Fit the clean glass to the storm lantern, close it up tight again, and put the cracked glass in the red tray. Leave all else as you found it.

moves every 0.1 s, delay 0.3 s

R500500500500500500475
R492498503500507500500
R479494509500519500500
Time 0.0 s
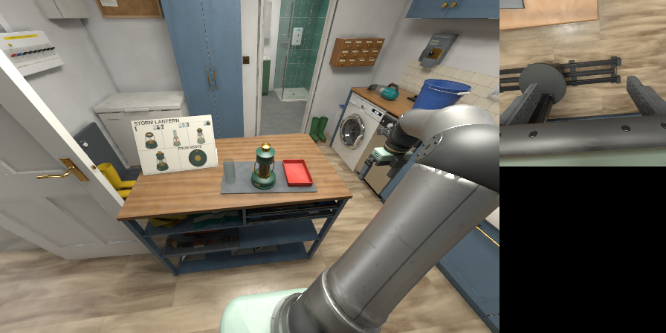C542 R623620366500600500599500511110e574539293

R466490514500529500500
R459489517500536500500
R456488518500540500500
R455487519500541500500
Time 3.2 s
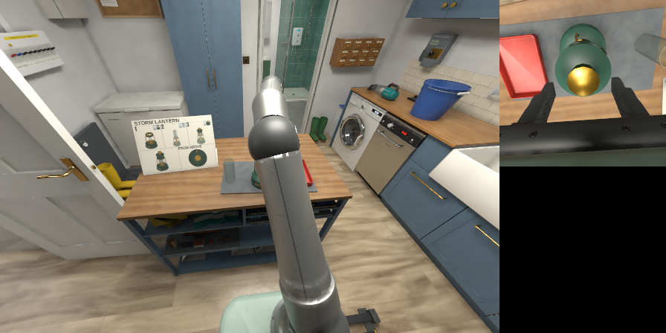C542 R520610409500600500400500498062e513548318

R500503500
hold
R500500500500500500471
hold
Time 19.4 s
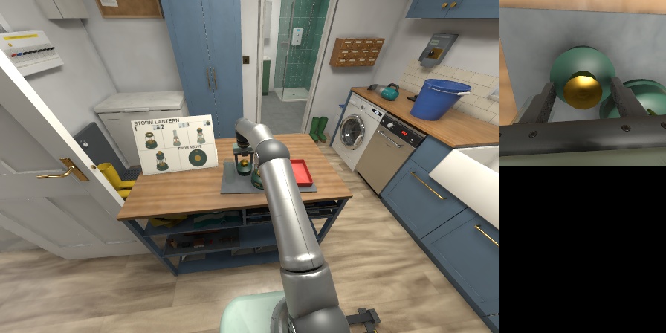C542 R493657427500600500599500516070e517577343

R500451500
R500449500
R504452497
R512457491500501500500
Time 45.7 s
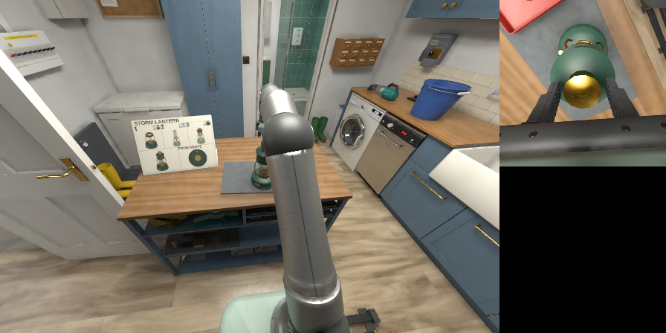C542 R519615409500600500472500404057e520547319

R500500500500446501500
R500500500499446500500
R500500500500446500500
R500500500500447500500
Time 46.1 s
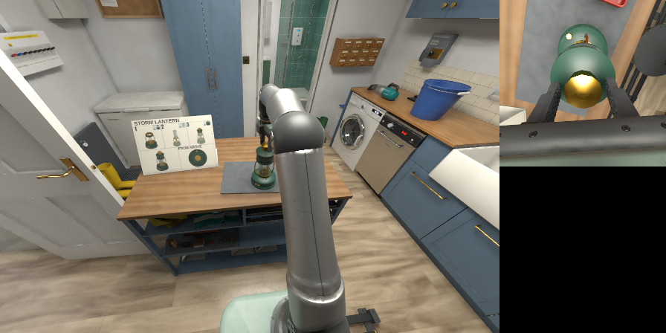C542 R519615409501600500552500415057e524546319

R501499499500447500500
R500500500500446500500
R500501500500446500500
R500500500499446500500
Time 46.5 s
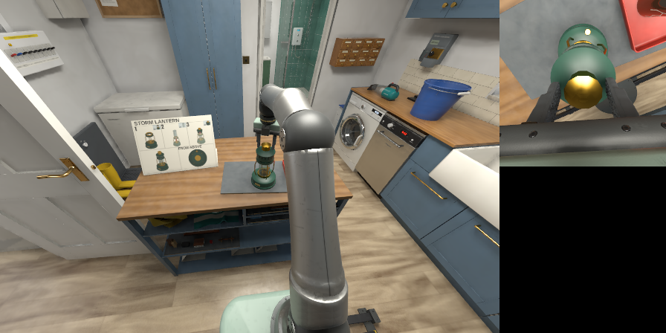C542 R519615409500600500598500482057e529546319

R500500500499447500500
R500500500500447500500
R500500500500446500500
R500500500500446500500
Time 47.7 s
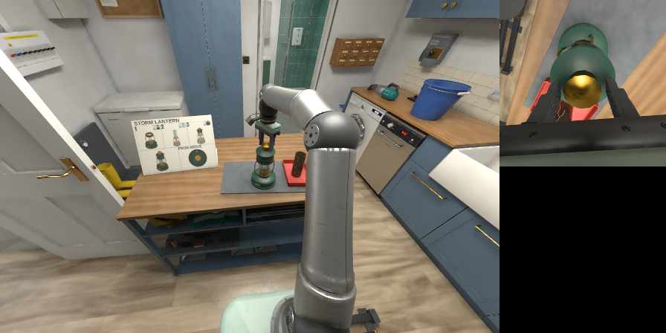C542 R519615409501600500432500573057e542548322

R500500500500466500500
R500500500500479500500
R499500500500491500500
R500500500500497500500
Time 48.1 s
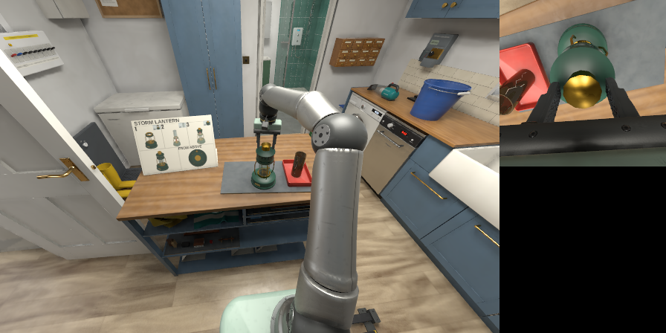C542 R519615409500600500400500504057e546549323

hold
hold
R500500500500500500476
hold
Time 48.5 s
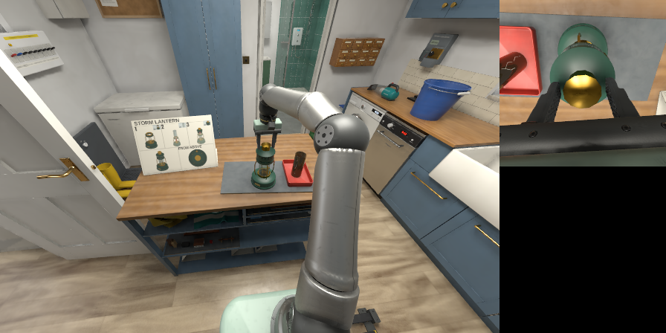C542 R519615409500600500401500484057e547550323

hold
hold
hold
hold
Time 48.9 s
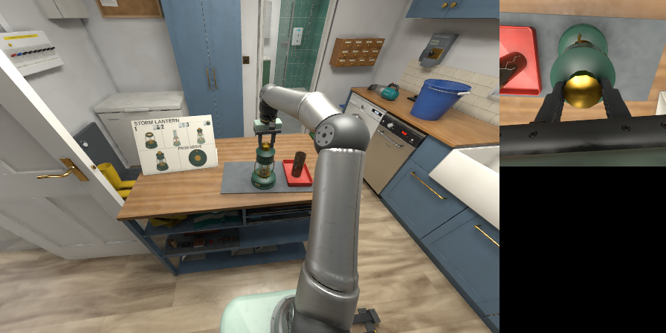C542 R519615409500600500401500484045e547550323

R500500500500516500500
R500500500500532500500
R500500500500543500500
R500500500500550500500
R500500500500553500500
R500500500500554500500
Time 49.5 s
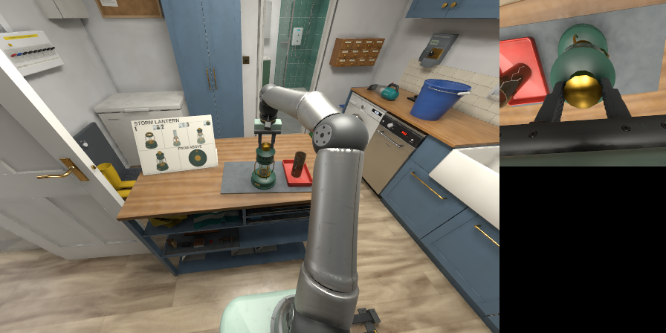C542 R519615409500600500400500508045e546549323

R500500500500554500500
R500500500500554500500
R500500500500553499500
R500500500500553499500
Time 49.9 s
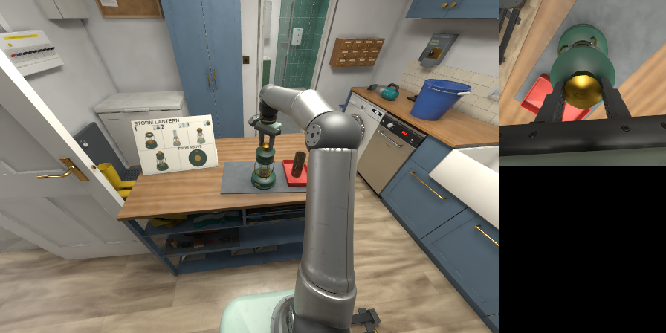C542 R519615409500600500437500578045e542547322

R500500500500554500500
R500500500500554500500
R500500500500553500500
R500500500500554500500
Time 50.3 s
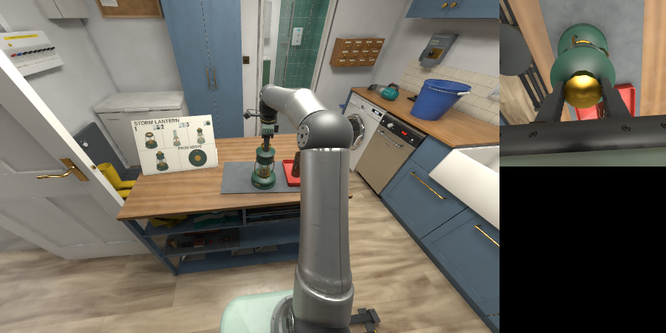C542 R519615409500600500515500599045e537546321

R500500500500554500500
R500500500500554500500
R500500500500553500500
R500500500500553500500
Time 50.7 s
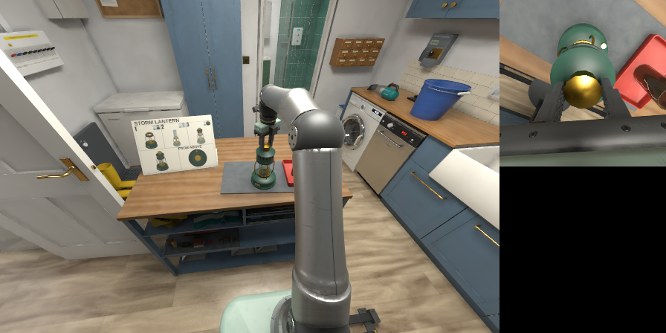C542 R519616409500600500584500555045e532546320

R500500500500554500500
R500500500500554500500
R500500500500553500500
R500500500500553500500
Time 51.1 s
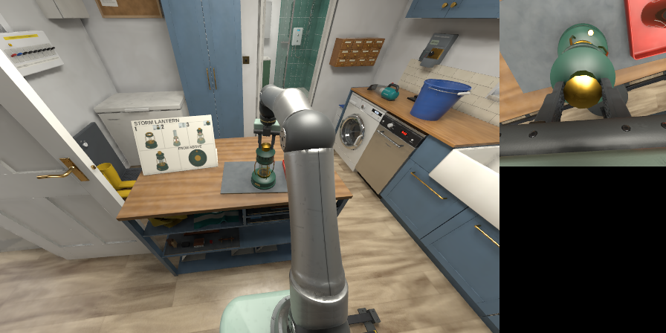C542 R519616409500600500597500475045e528546319

R500500500500554500500
R500500500500554500500
R500500500500553500500
R500500500500554500500
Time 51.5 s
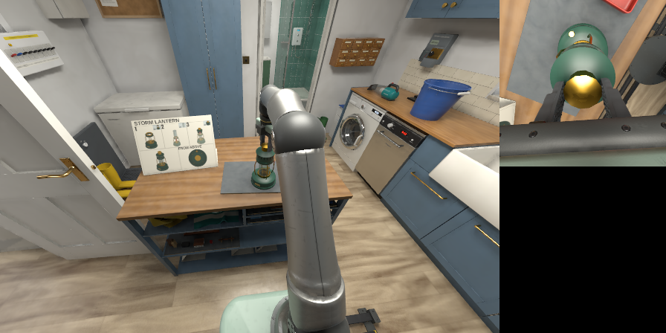C542 R519616409500600500546500411045e523546319

R500501500500554500500
R500501500500552500500
R500501500500548500500
R500501500500542500500
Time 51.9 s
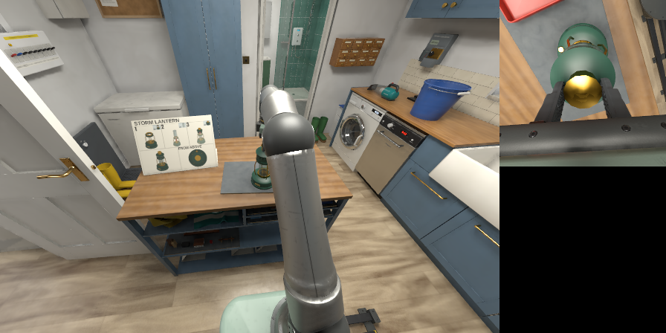C542 R519616409500600500465500406045e519547319

R500501500500535500500
R500501500500529500500
R500501500500522500500
R500501500499516500500
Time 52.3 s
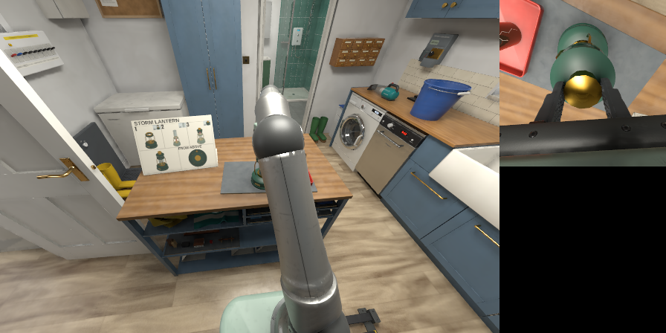C542 R519616409500600500411500454045e515548319

R500501500499513500500
R500501500500511500500
R500501500500507500500
hold
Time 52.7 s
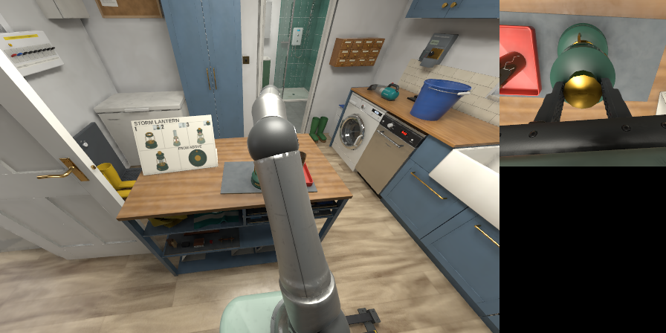C542 R519616409500600500401500486046e513549319

hold
R500501500500501500535
hold
hold
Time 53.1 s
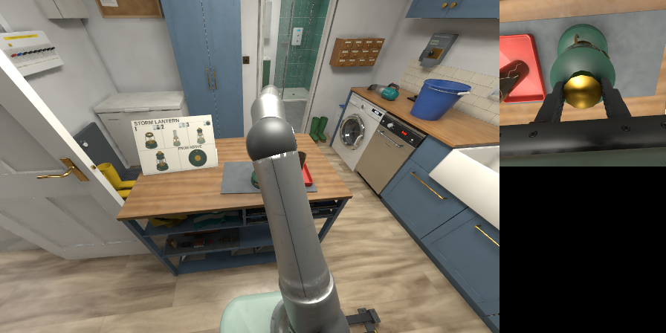C542 R519616409500600500400500495045e512549319

hold
R500497500501500500530
R500485498500497500500
R501470495500493500500
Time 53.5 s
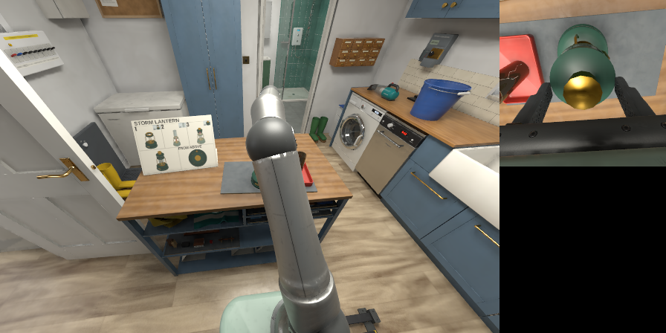C542 R519617409500600499400500496080e512549319

R501459494500490500500
R501455493500488500500
R500464494500490500500
R500475496500494500500
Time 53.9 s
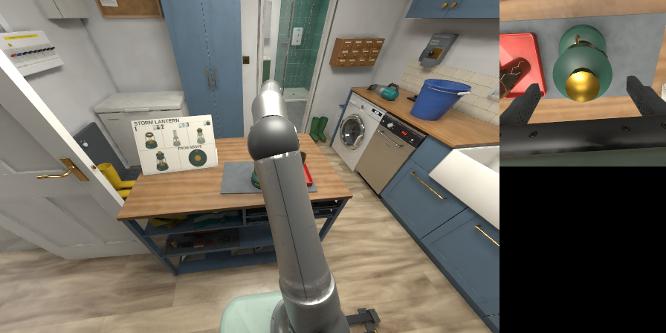C542 R519610408500600500400500491110e513548317

R500487498500497500500
hold
hold
hold
